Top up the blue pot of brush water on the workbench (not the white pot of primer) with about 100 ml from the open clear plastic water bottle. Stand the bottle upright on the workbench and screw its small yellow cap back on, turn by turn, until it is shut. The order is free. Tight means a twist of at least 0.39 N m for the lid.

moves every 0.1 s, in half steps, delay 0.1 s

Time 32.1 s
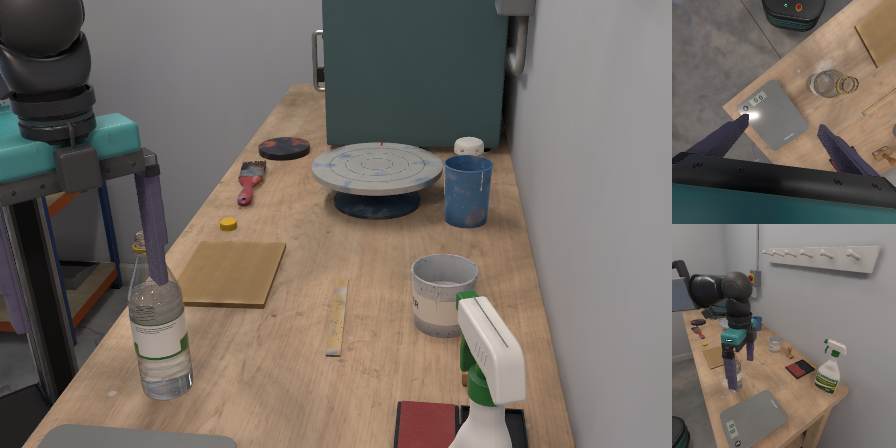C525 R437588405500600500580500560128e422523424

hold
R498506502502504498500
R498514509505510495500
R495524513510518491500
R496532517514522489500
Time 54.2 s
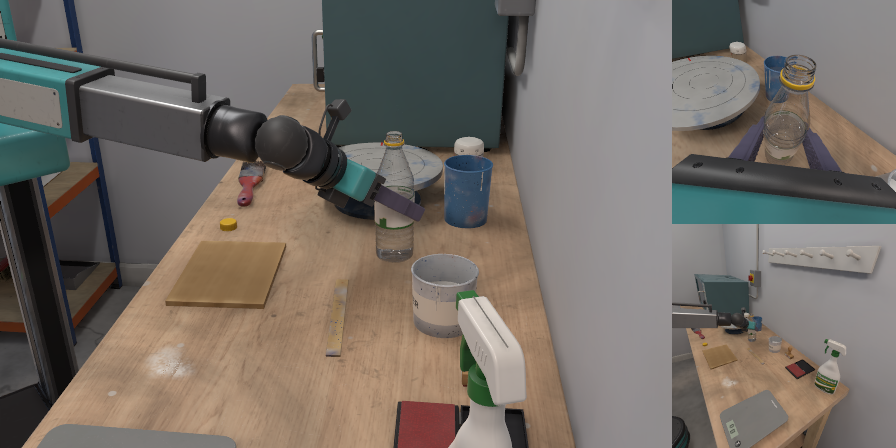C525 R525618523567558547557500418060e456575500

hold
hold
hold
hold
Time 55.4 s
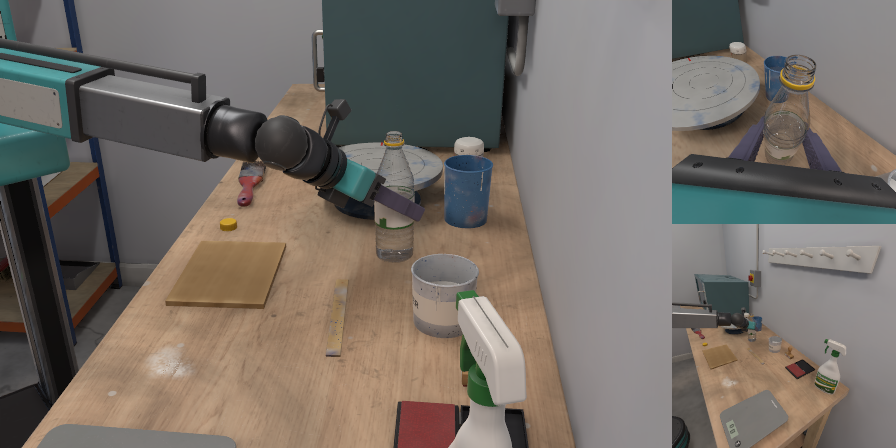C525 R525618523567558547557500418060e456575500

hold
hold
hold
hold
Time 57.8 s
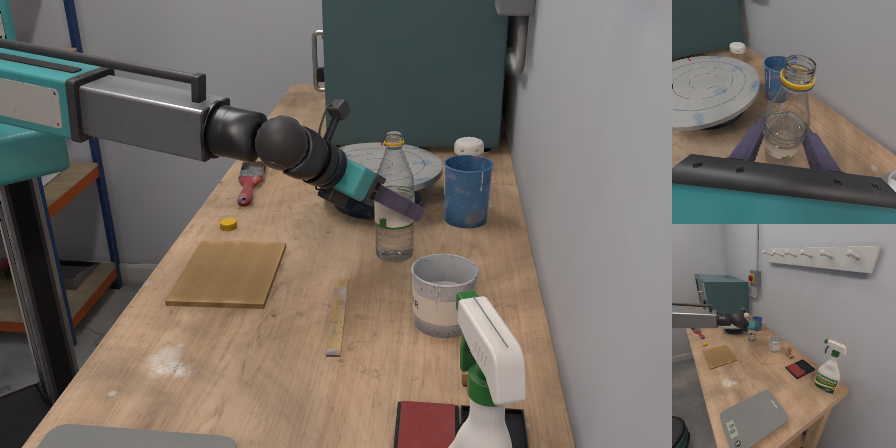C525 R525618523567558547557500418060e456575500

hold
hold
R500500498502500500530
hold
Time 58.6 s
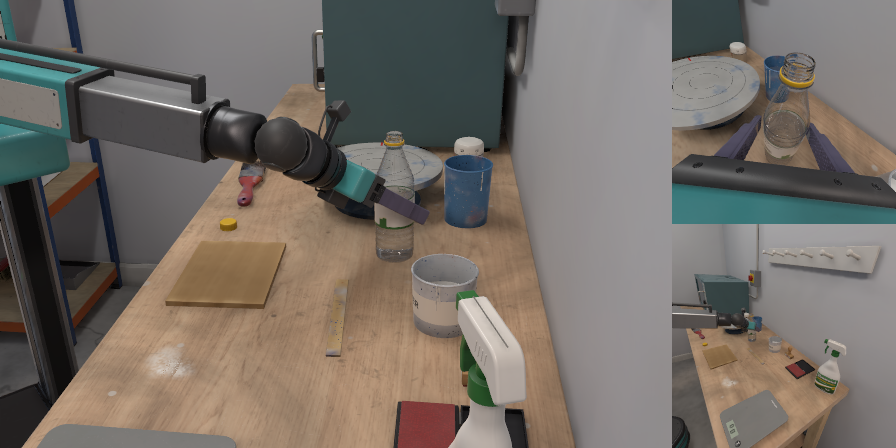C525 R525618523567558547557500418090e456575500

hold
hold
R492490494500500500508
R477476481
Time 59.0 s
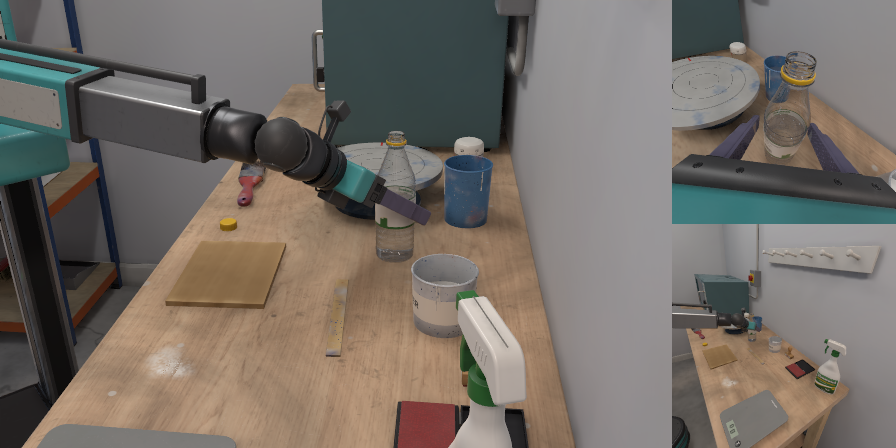C525 R525618523567558547558500418090e456575500

R456462469498496498500
R437452465493492497500
R427452476485484495500
R425466495474474494500
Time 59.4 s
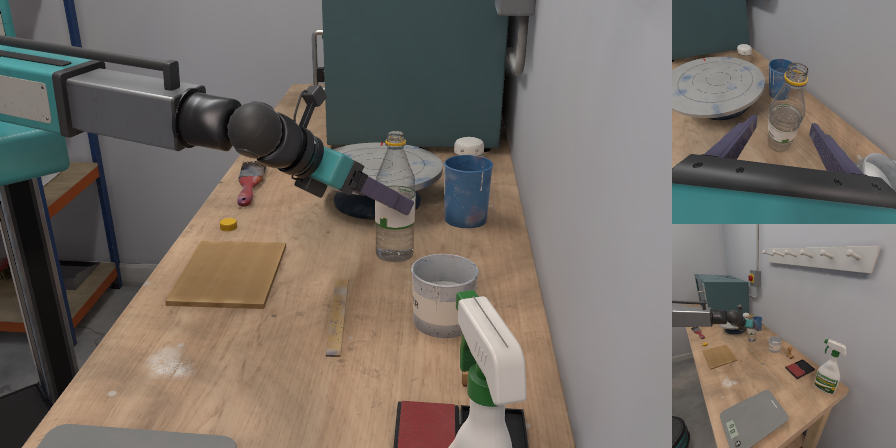C525 R515609517566558547561496420098e448568495

R431482514465464492500
R438498526461458490500
R444508535459454489495
R448514541459452489500
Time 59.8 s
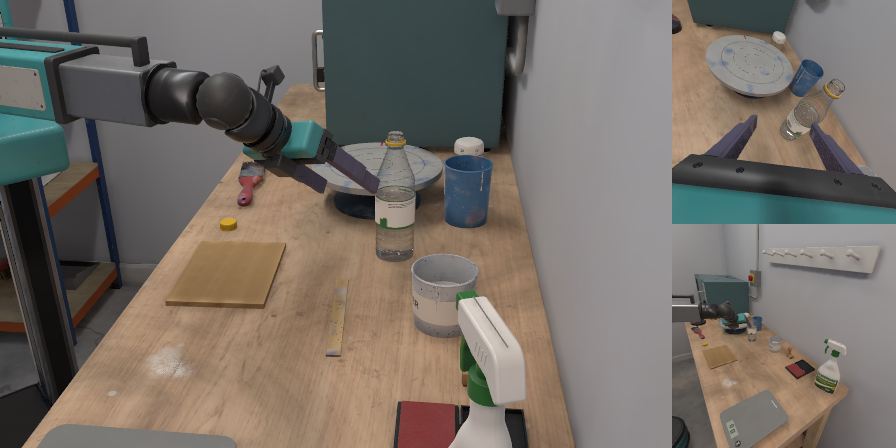C525 R502606519559565548576477439098e439560497

R450516542461450490495
R452518542461448490500
R456520539463448490495
R455520537463446490500
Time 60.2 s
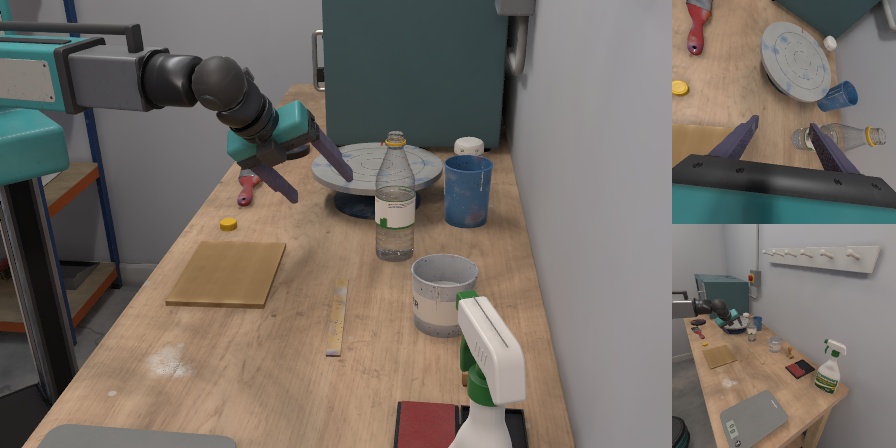C525 R490610529546576545588456485093e435557505

R457522535465446490495
R457522535465446492500
R456520533468444493500
R456518531468442493495
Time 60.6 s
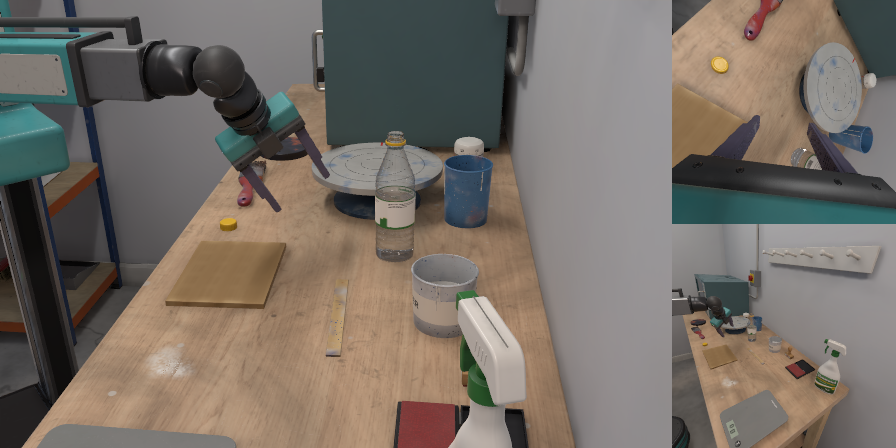C525 R481615536534585540581452532088e433556515

R457520526470442493500
R457520526472442492495
R456518524472442494500
R458516524472442496495
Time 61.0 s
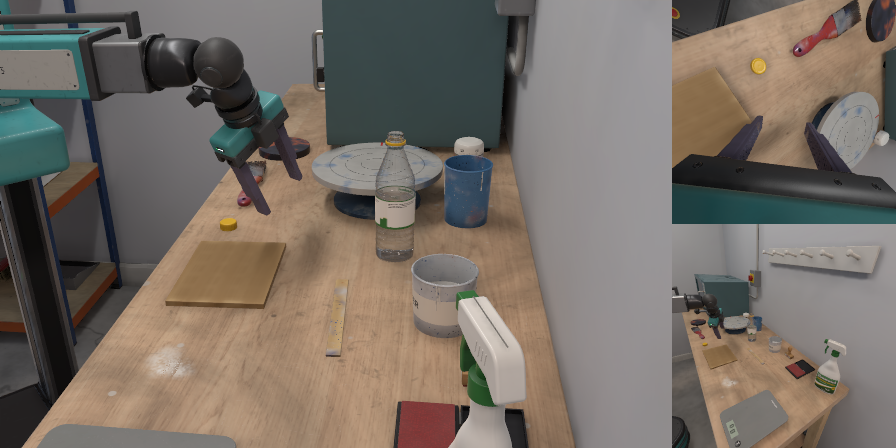C525 R473618542525591534560458568078e431556524

R458514522473440498500
R459514520475440498495
R458512516477440497500
R458512514477438499495
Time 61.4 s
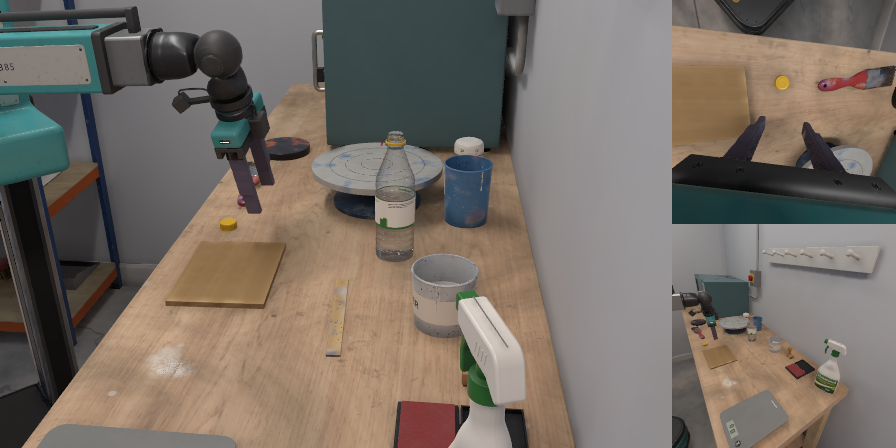C525 R463622547514596523518475595068e429555534

R460510513478438501500
R462510513478440503495
R465510510482444502500
R467508508484450504495
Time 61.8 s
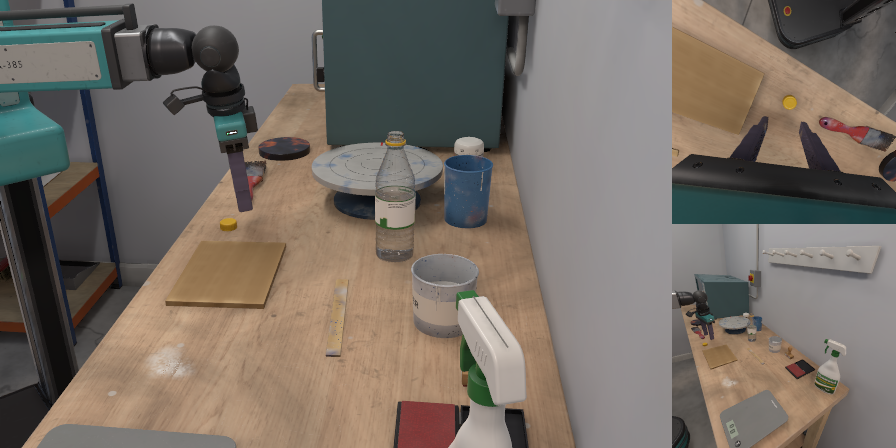C525 R454624550506599511474491596058e426555543

R472506504486456503500
R479506505488462503495
R482506504491470504500
R486506501493476504500
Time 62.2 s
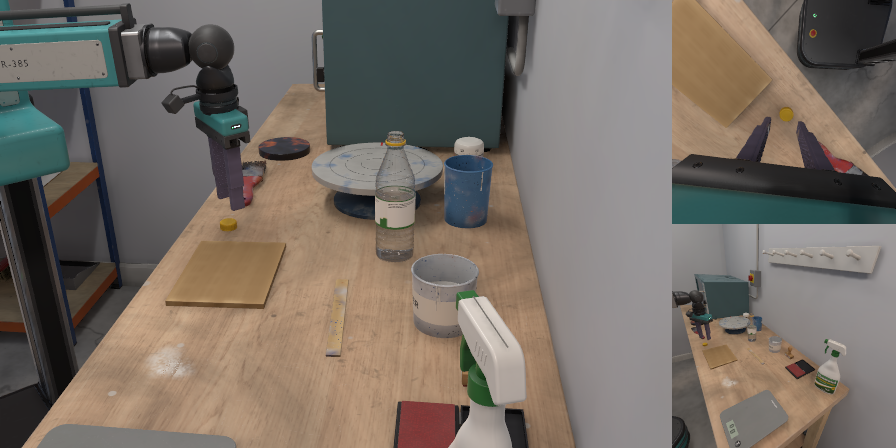C525 R449625551502600503446499584048e423556550

R490506500495484503500
R496504501498494500500
hold
R500500500
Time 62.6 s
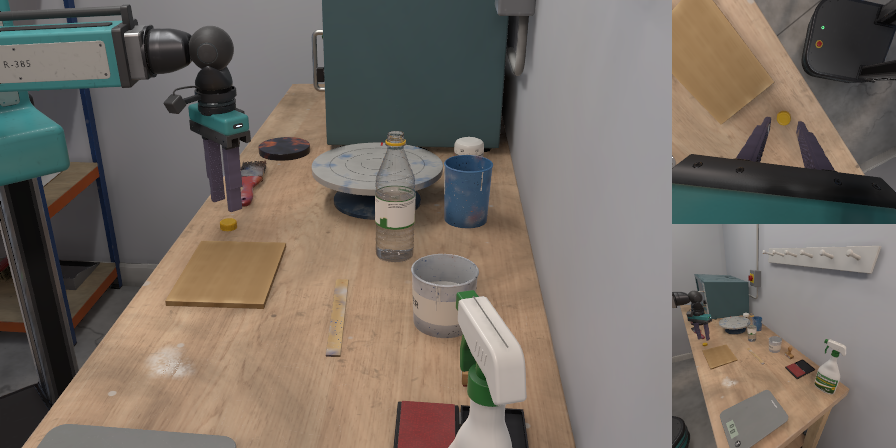C525 R447626551500600500438500579048e422557552

hold
hold
hold
hold
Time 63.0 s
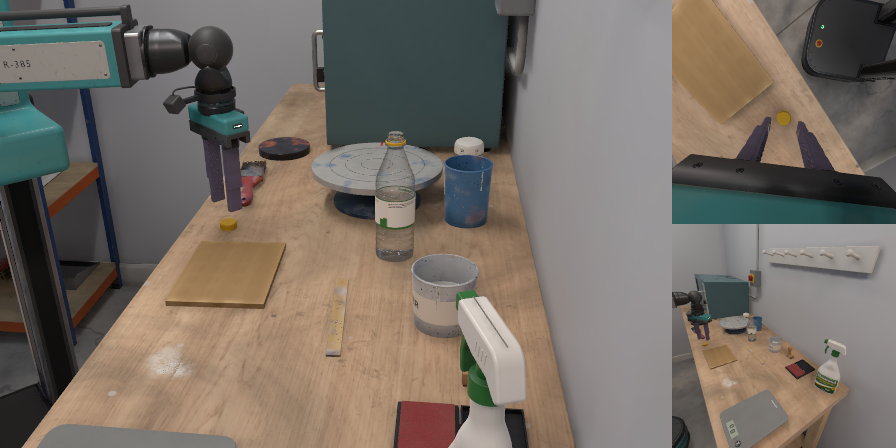C525 R447627551500600500438500579048e422557552

hold
hold
hold
hold
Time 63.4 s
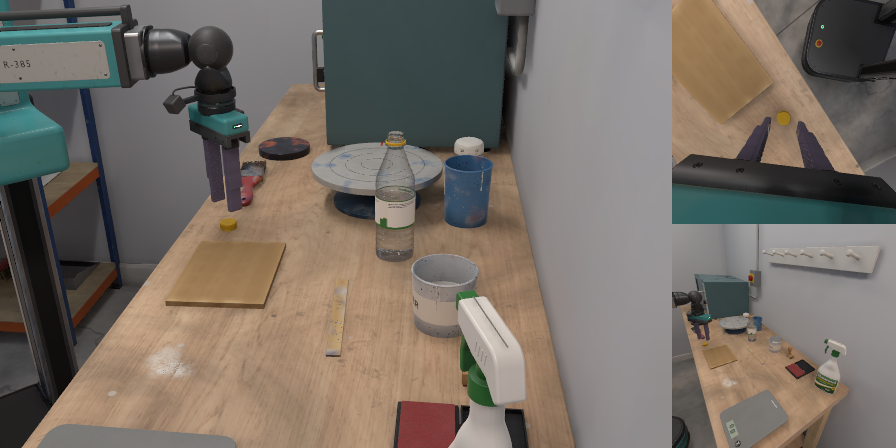C525 R447627551500600500439500579048e422557552

hold
hold
hold
hold
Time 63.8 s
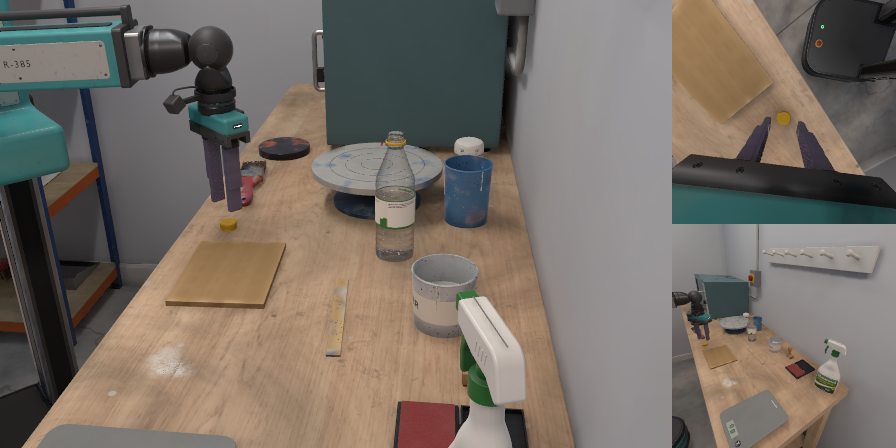C525 R447626551500600500439500579048e422557552

hold
hold
hold
hold
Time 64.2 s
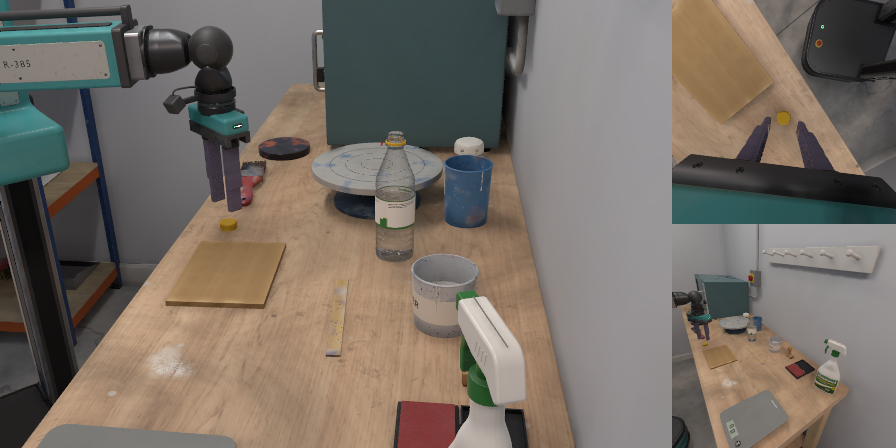C525 R447626551500600500439500579048e422557552

hold
hold
hold
hold
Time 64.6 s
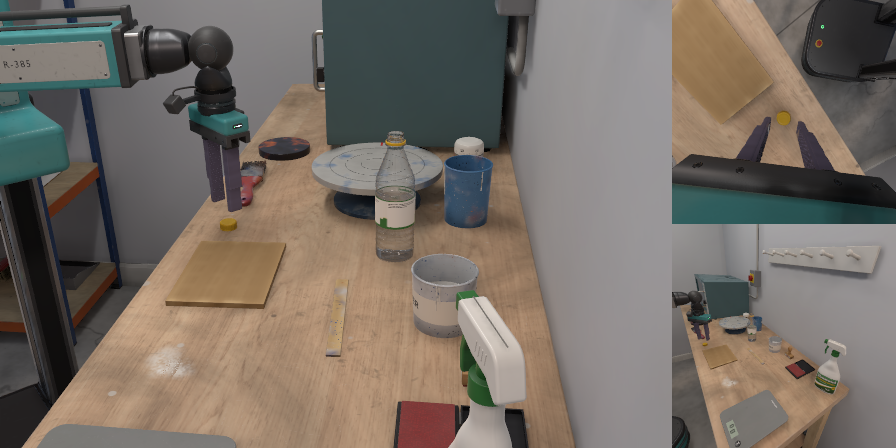C525 R447626551500600500439500579048e422557552

hold
hold
hold
hold
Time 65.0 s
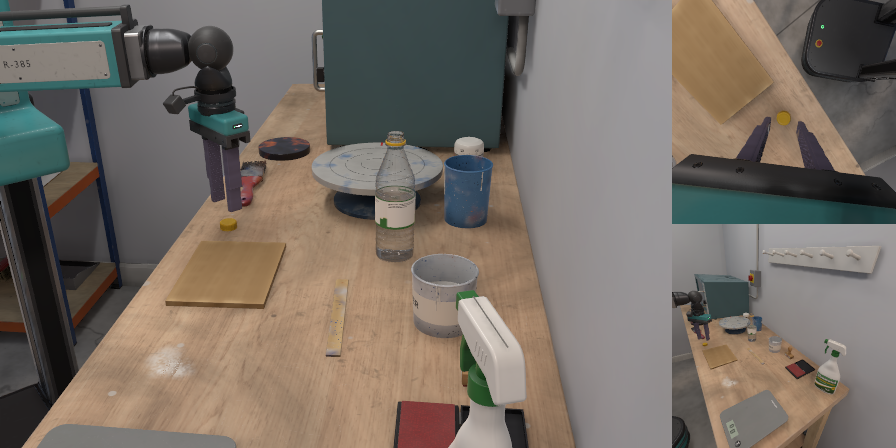C525 R447626551500600500439500579048e422557552

hold
hold
hold
hold
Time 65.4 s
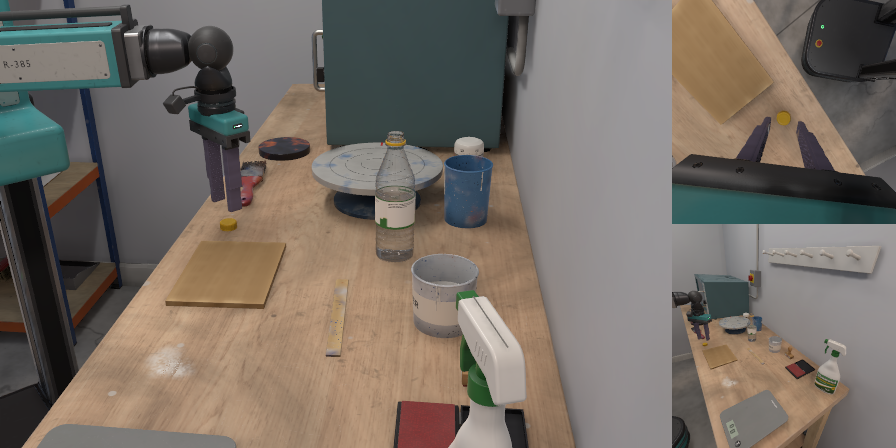C525 R447626551500600500439500579048e422557552

hold
hold
hold
hold
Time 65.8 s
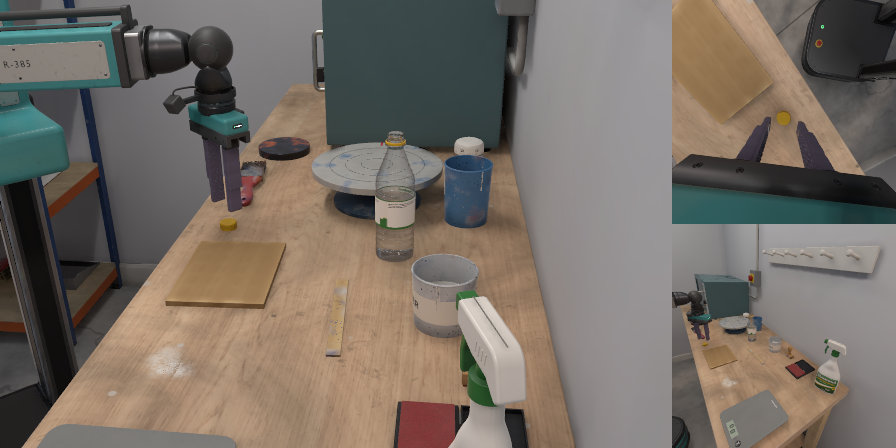C525 R447626551500600500439500579048e422557552

hold
R500516498
R499534496
R499542496
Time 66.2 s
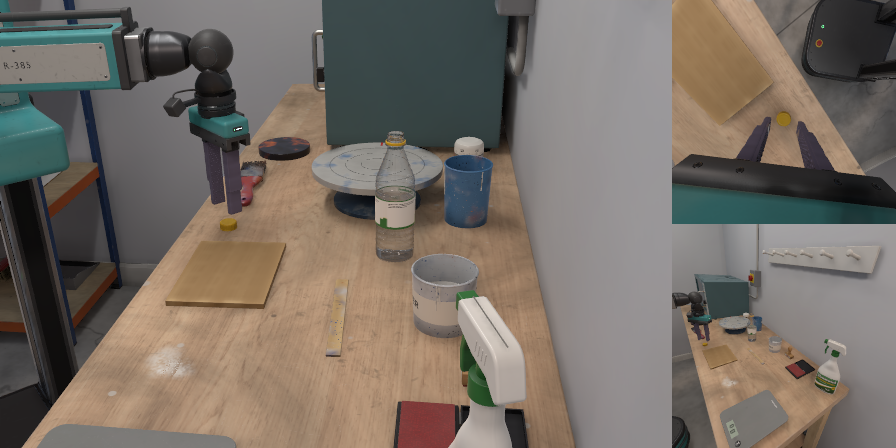C525 R447628551500600500439500579048e422558552

R500542498
R500534500
R500524500
R500512500
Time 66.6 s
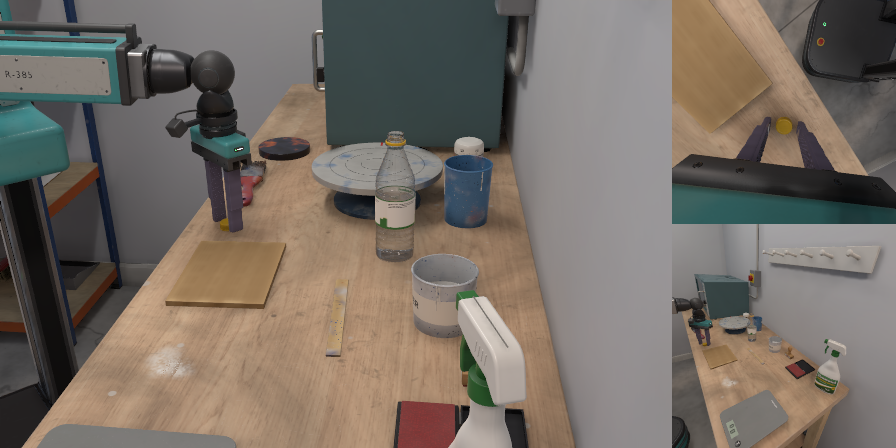C525 R447636550500600500439500579048e422565552

hold
hold
R500500500500500500460
R500500500500500500460
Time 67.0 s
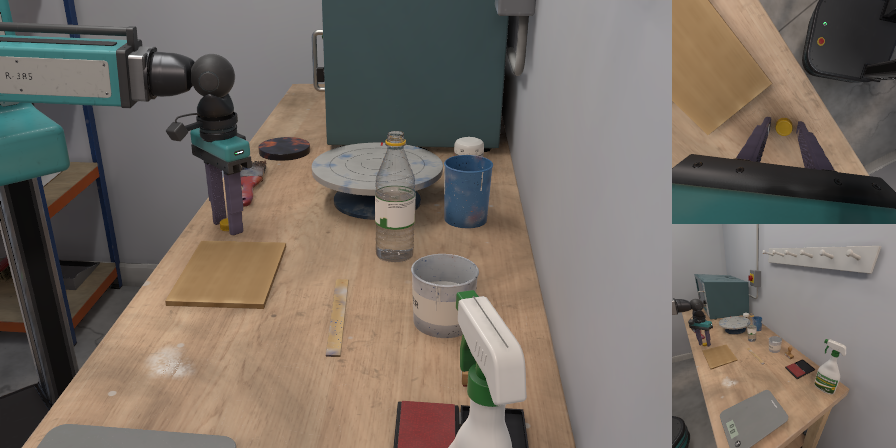C525 R447638550500600500439500579048e422566552

R500500500500500500460
hold
R500500500500500500469
hold
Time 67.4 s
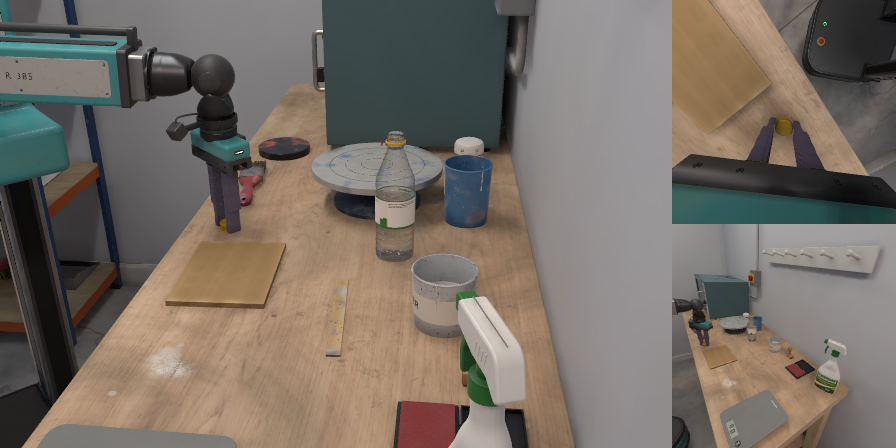C525 R447638550500600500439500579031e422566552

hold
hold
hold
hold
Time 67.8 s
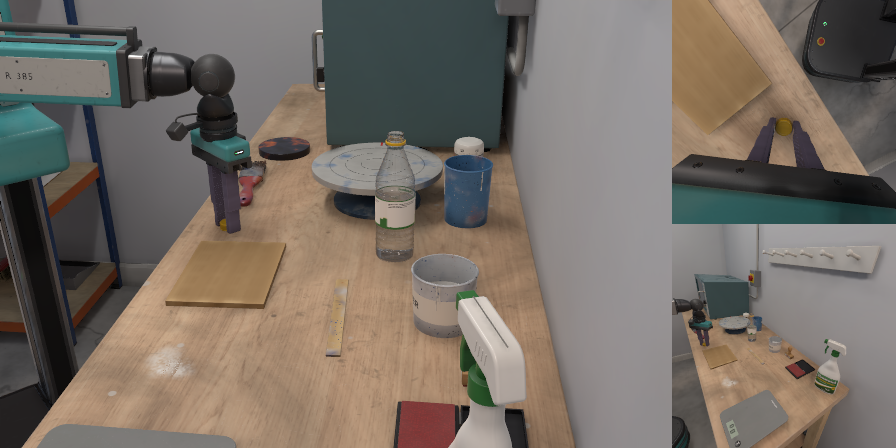C525 R447638550500600500439500579031e422566552

hold
R512484497500492500500
R525468494500484500500
R539458489500476500500
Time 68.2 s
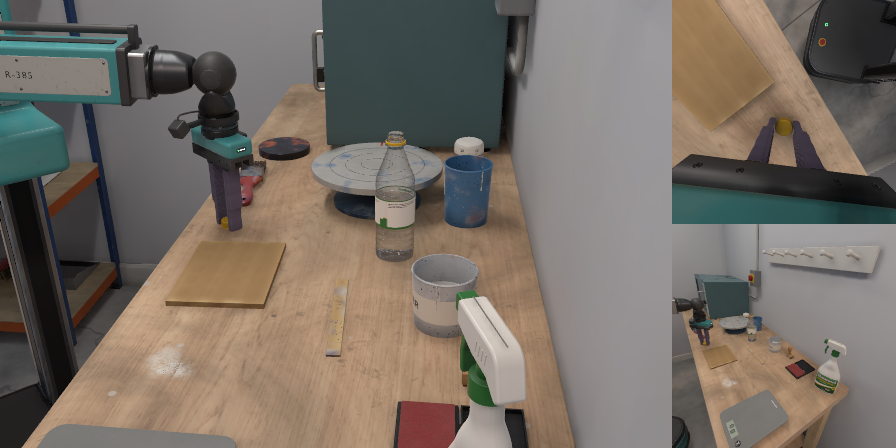C525 R448637550500600500437500578031e423565551

R548458487500468500500
R558454485500460500500
R566448483500454500500
R575442477500448500500
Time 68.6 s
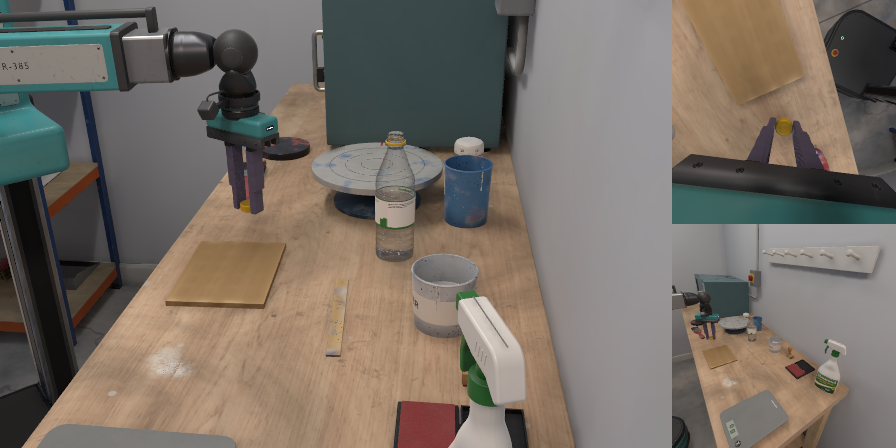C525 R457628548500600500421500561031e433558549

R580438474500442500500
R584432471500438500500
R584430471500436498500
R581430469500436498500
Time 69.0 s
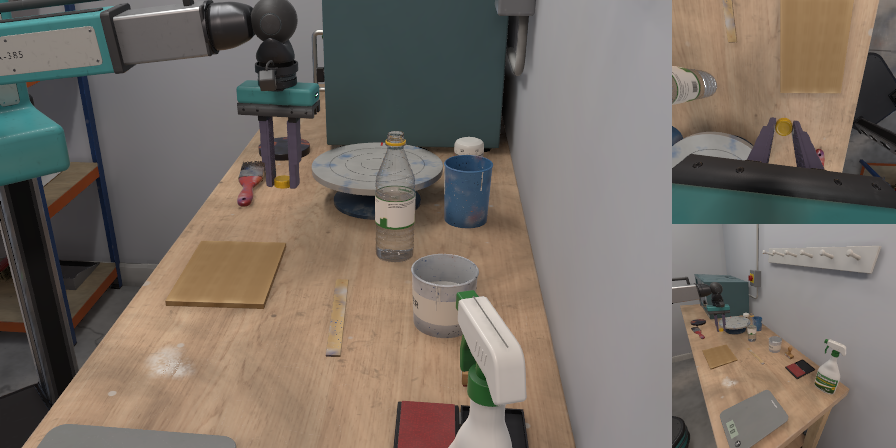C525 R476612542499600500402499519031e450547545

R579430468500436498500
R578430466500436500500
R576430466500436500500
R574430467500436500500
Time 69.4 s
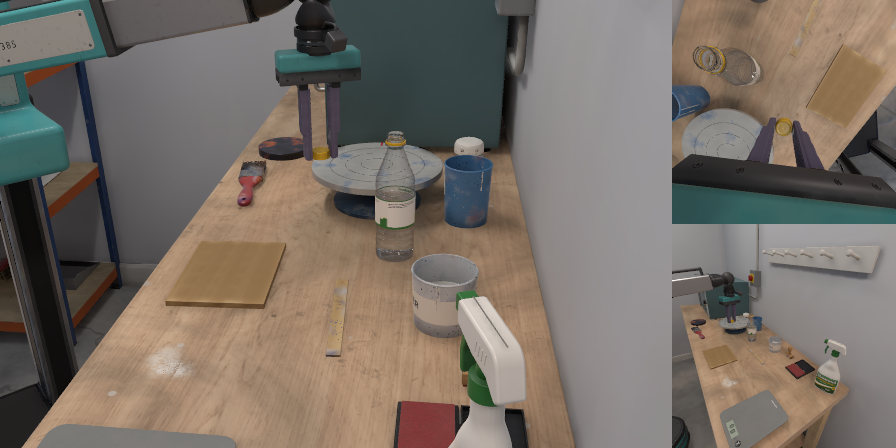C525 R493597535499600500404500472031e467533539

R570430466500436498500
R568434464500438498500
R563440463500440498500
R558450466500446500500
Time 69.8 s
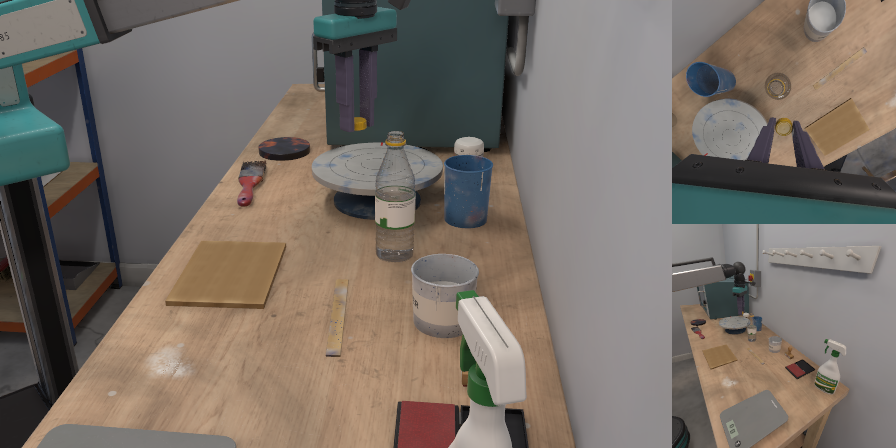C525 R508583527500600500426500432031e482520532

R551460470500452500500
R542476476500458500500
R532492478500466498500
R523512484500476498500
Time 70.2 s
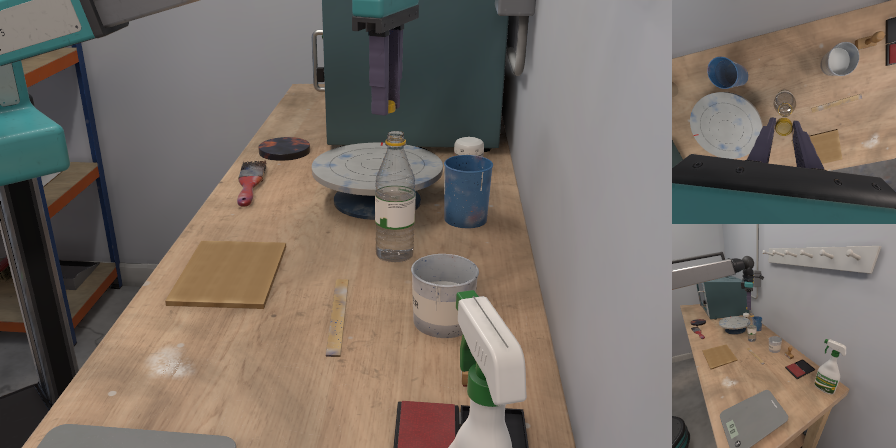C525 R518576522500600500453500412031e494512526

R514526489500484500500
R507522496500492500500
hold
hold
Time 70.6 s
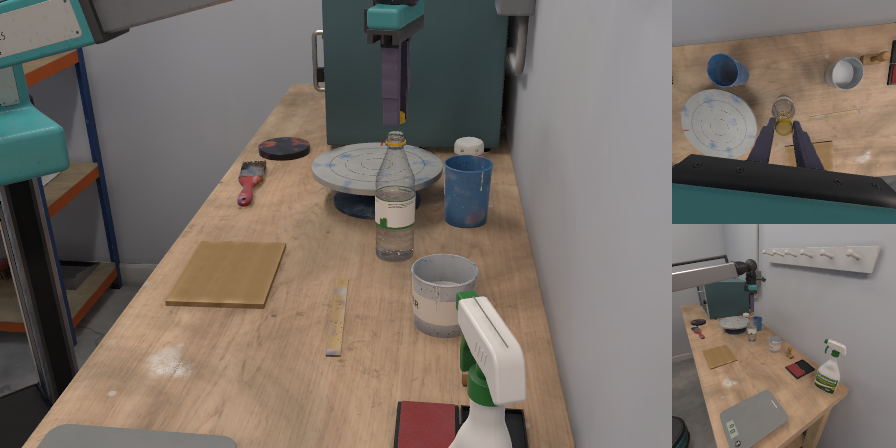C525 R521580520500600500463500407031e497515524

hold
hold
hold
hold
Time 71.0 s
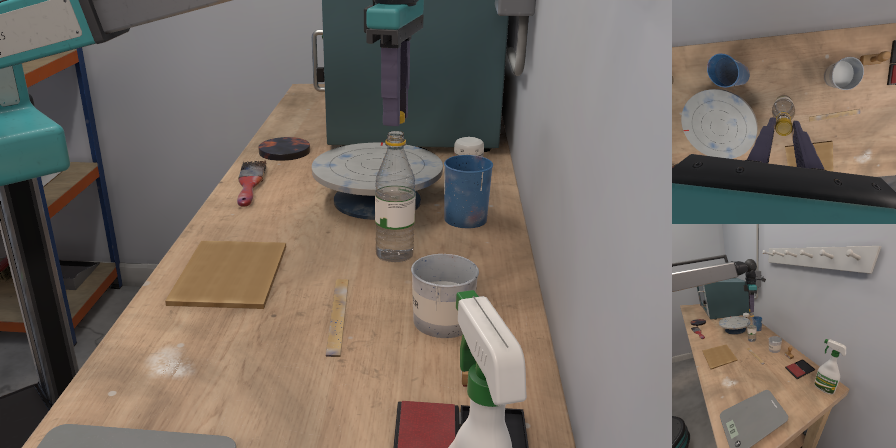C525 R521580520500600500462500407031e497515524

hold
hold
hold
hold
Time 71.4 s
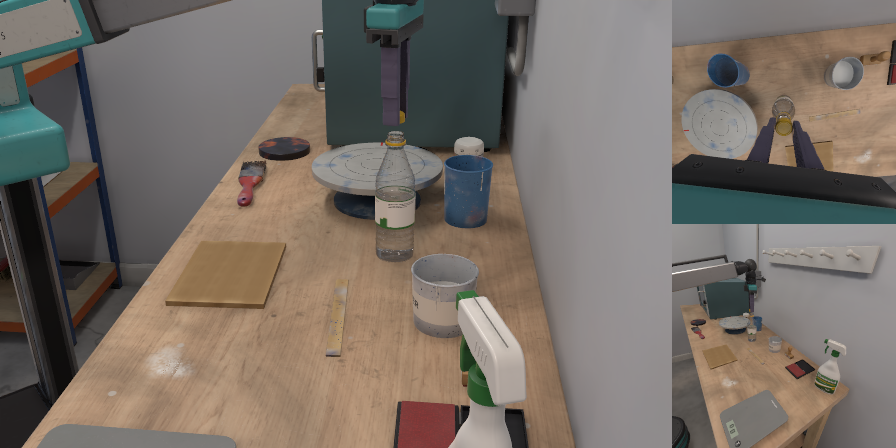C525 R521579520500600500462500407031e497515524

hold
hold
hold
hold
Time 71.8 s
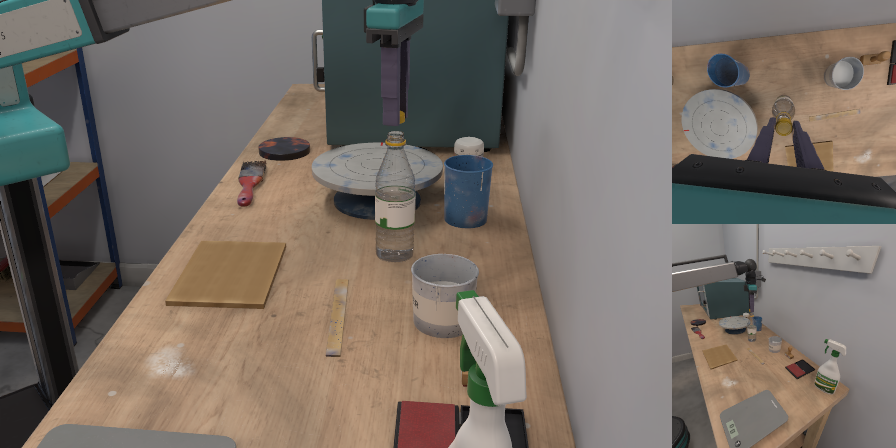C525 R521579520500600500462500407031e497515524

hold
hold
hold
hold
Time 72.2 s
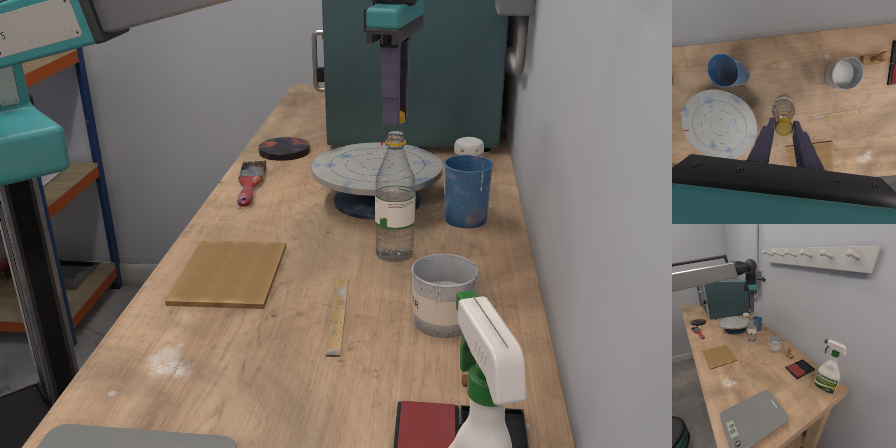C525 R521579520500600500462500407031e497515524

hold
hold
hold
hold
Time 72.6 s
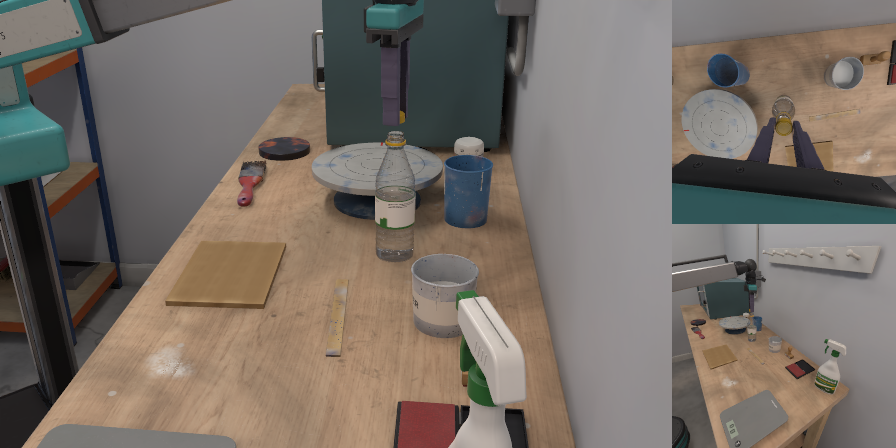C525 R521579520500600500462500407031e497515524

hold
hold
hold
hold
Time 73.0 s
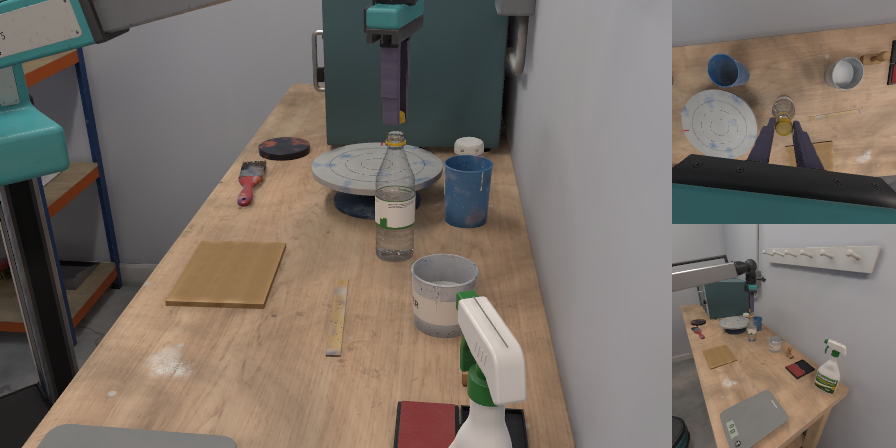C525 R521579520500600500462500407031e497515524

hold
hold
hold
hold
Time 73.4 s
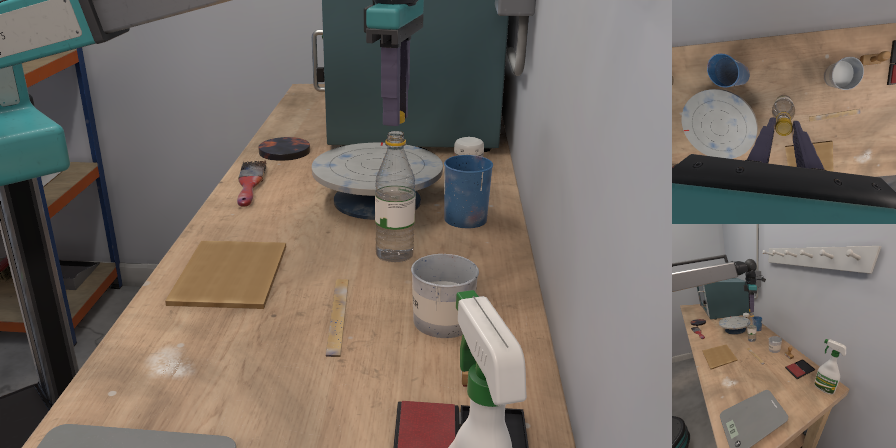C525 R521579520500600500462500407031e497515524

hold
hold
hold
hold
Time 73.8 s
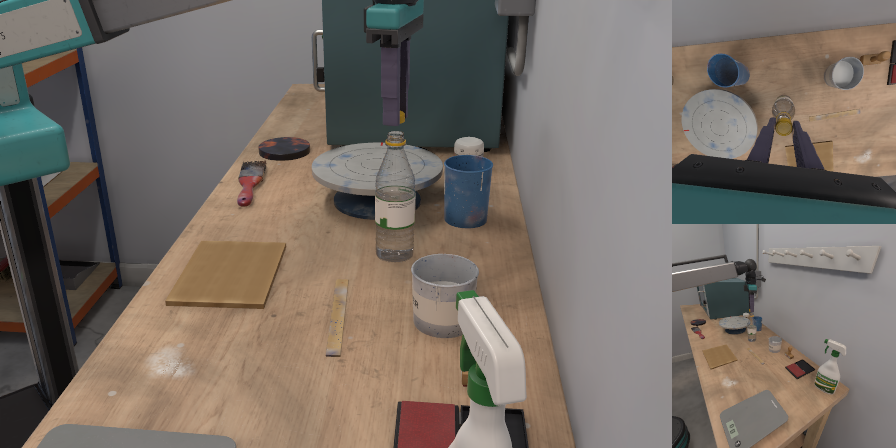C525 R521579520500600500462500407031e497515524

hold
hold
hold
hold
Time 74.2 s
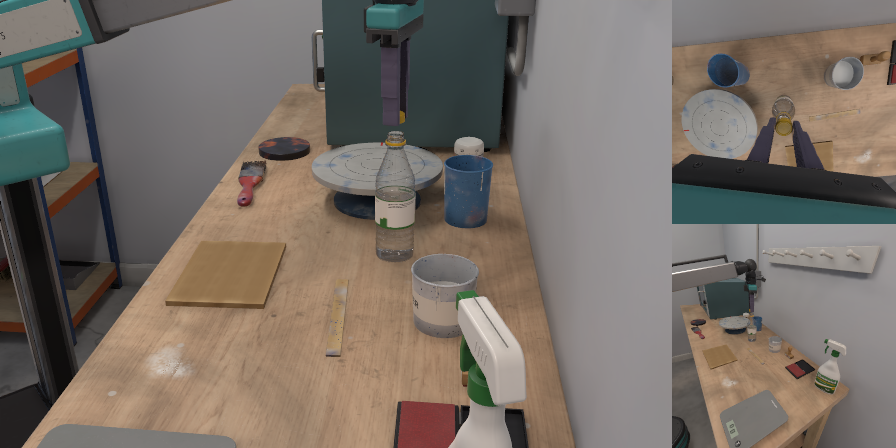C525 R521579520500600500462500407031e497515524

hold
hold
hold
hold
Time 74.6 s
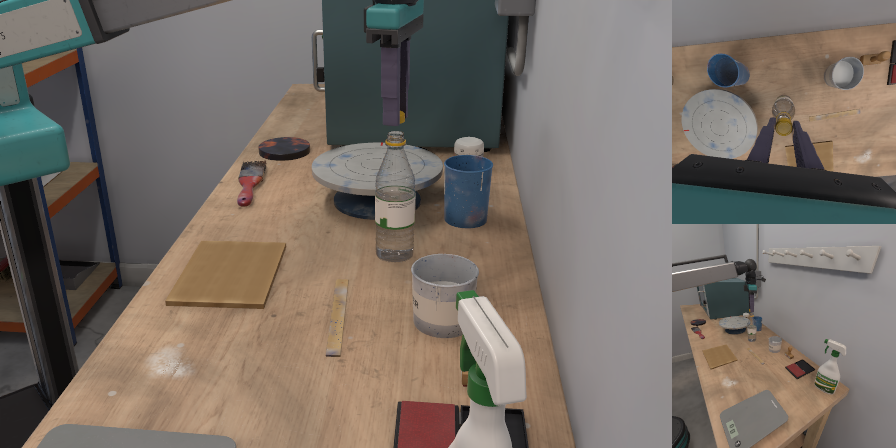C525 R521579520500600500462500407031e497515524

hold
hold
hold
hold
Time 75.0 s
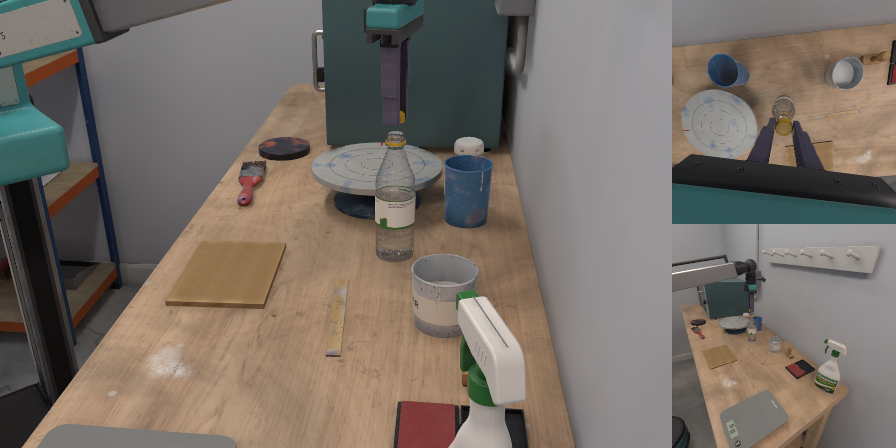C525 R521579520500600500462500407031e497515524

hold
hold
hold
hold
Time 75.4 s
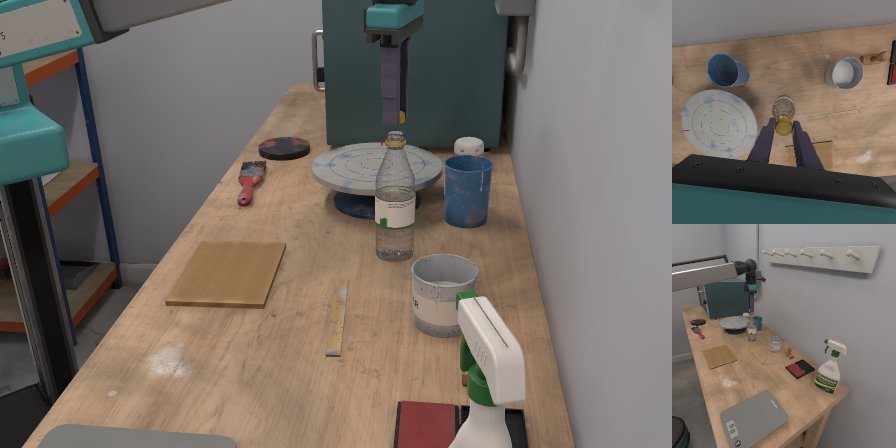C525 R521579520500600500462500407031e497515524

hold
hold
hold
hold
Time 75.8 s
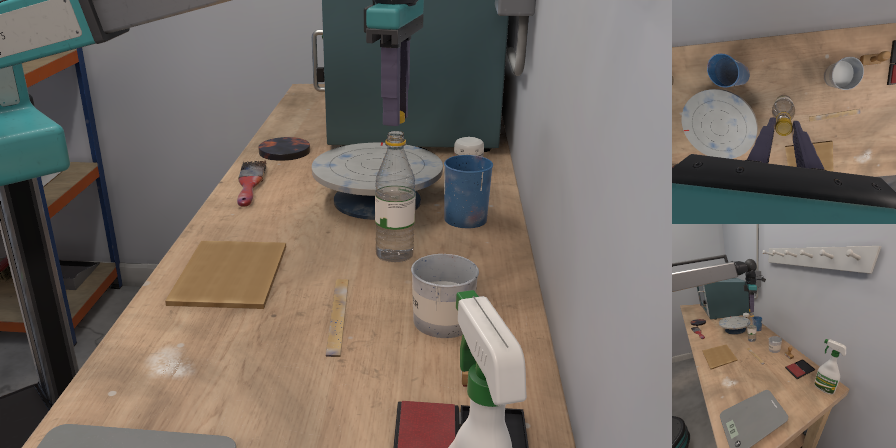C525 R521579520500600500462500407031e497515524

hold
hold
hold
hold
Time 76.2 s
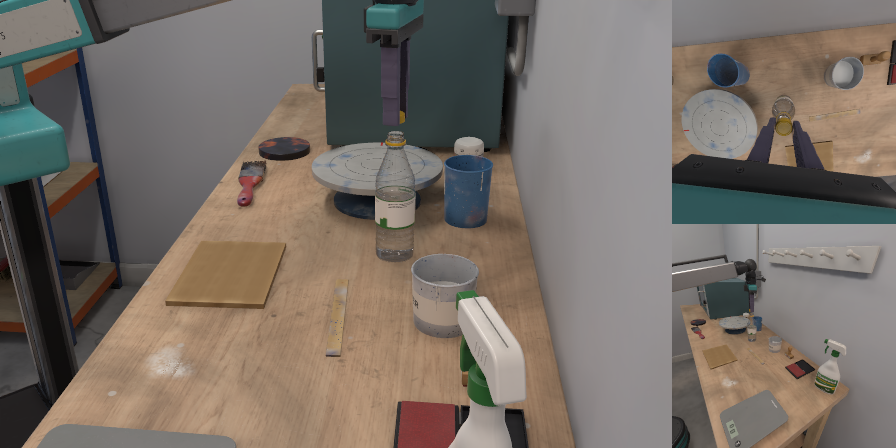C525 R521579520500600500462500407031e497515524

hold
hold
hold
hold
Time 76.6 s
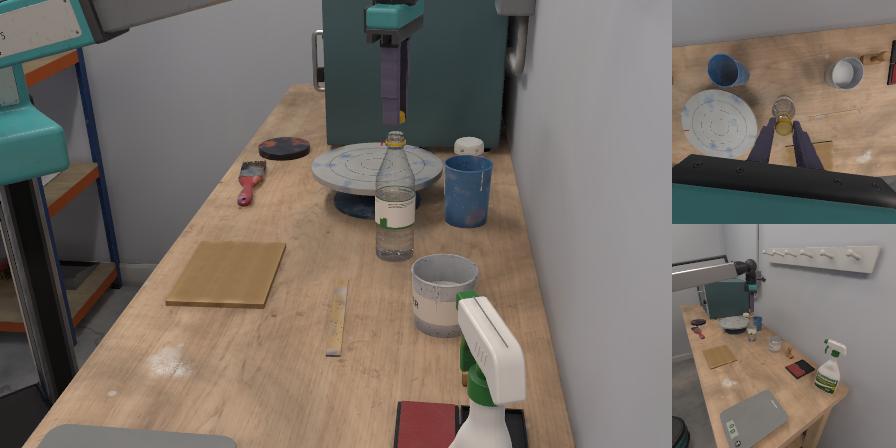C525 R521579520500600500462500407031e497515524

hold
hold
hold
hold
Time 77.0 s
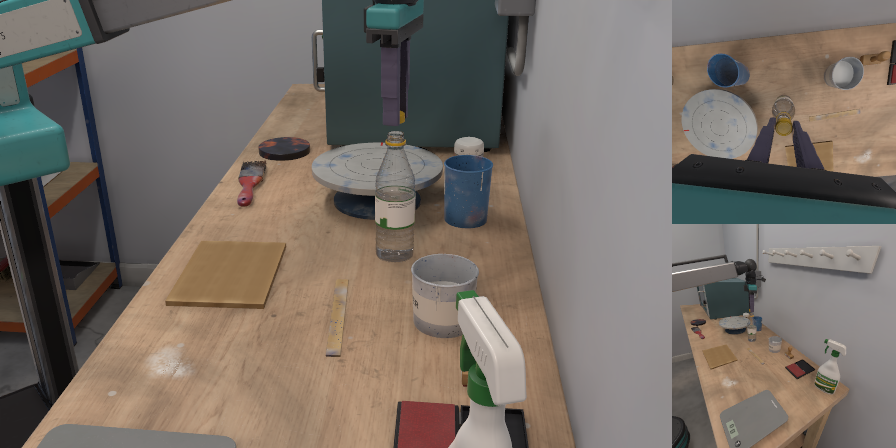C525 R521579520500600500462500407031e497515524

hold
R500512500
R500522500
R502522502
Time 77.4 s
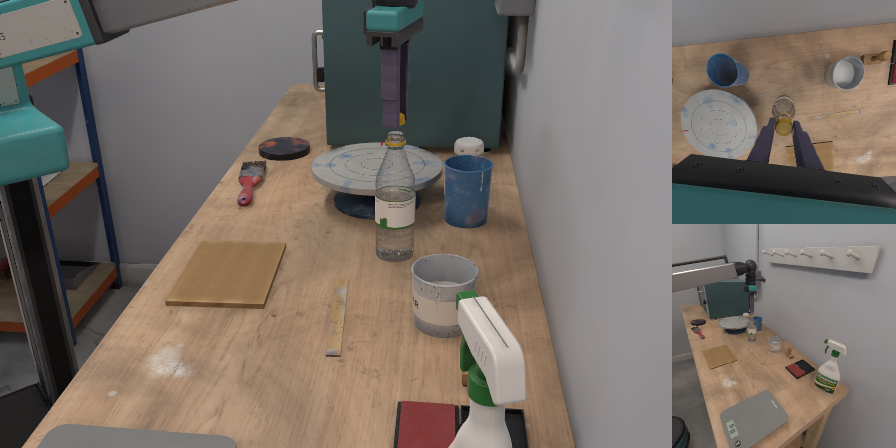C525 R520581520500600500462500407031e497516524

R502514502
R500506500
hold
hold
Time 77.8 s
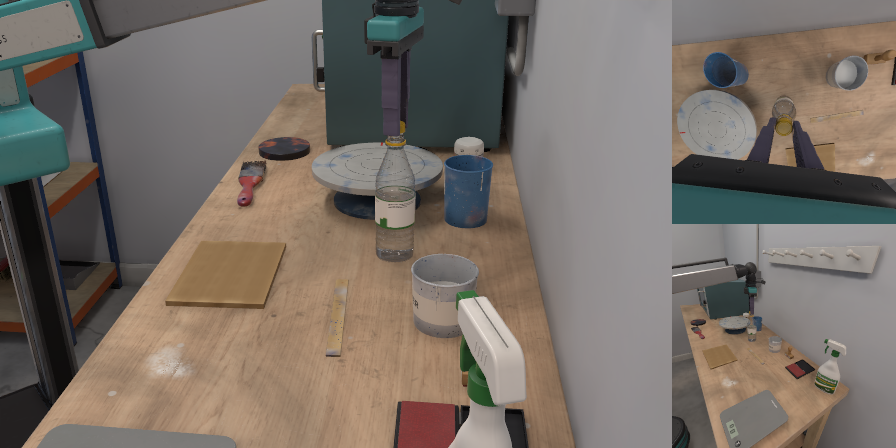C525 R521584520500600500462500407031e497519524

hold
hold
hold
hold
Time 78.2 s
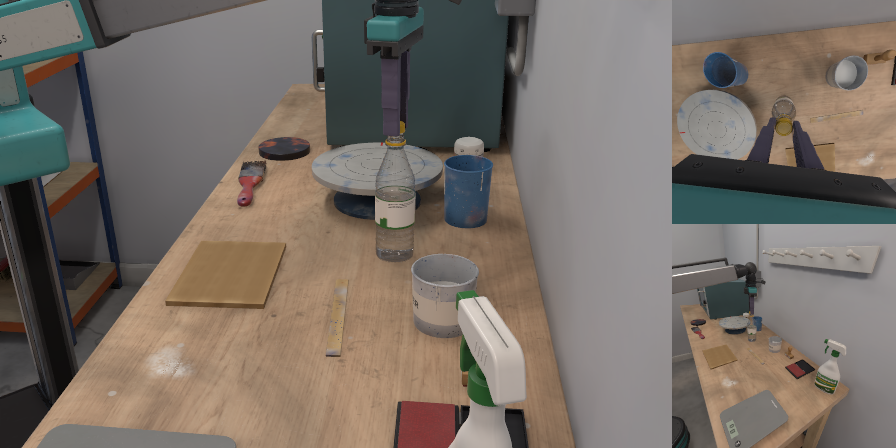C525 R521584520500600500462500407031e497519524

hold
hold
hold
hold
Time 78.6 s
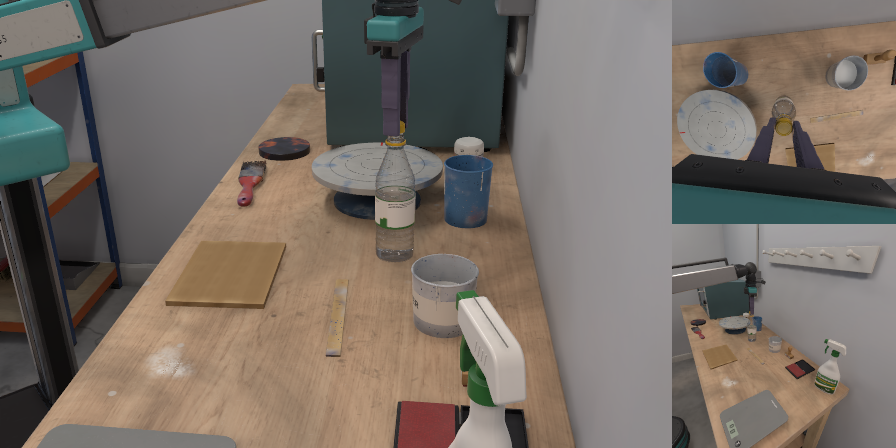C525 R521584520500600500462500407031e497519524

hold
hold
hold
hold
